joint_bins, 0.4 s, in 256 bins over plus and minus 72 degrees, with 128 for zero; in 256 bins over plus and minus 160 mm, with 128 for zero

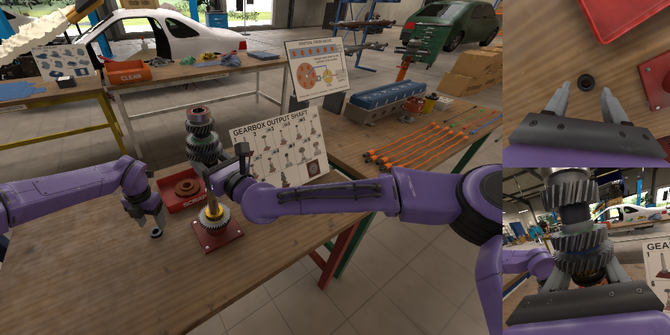R joints 114 18 66 104 -22 47 112, 578 142 306, 72 69 3, 69 -72 0, 57. L joints 116 52 48 89 83 83 -2, 551 340 57, 0 0 -100, -11 -99 0, 57. Torso joints 670. Base. Camera 140 5 618, 78 3 -62, 4 -100 0

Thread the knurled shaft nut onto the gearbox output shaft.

117 127 126 126 114 133 129 117 122 127 128 127 128 121 131 153 128 128 128 128
